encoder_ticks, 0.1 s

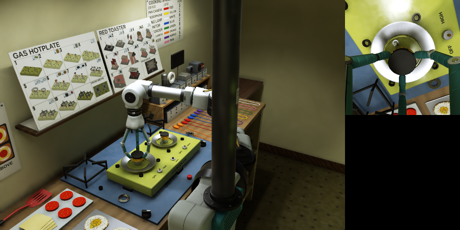R joints 101 64 -94 81 -87 93 72, 560 -405 125, 0 0 -100, -57 82 0, 54, tips 0 -34 199, 29 17 199, -29 17 199. Torso joints 342. Base. Camera -215 536 914, 47 -76 -44, -85 -52 -1
3193,2781,977,2975,1054,3112,2872,54,0,-34,199,29,17,199,-29,17,199,342,0,0,2048

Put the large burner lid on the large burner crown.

3190,2783,976,2976,1053,3108,2871,39,0,-29,198,21,12,197,-21,12,198,342,0,0,2048
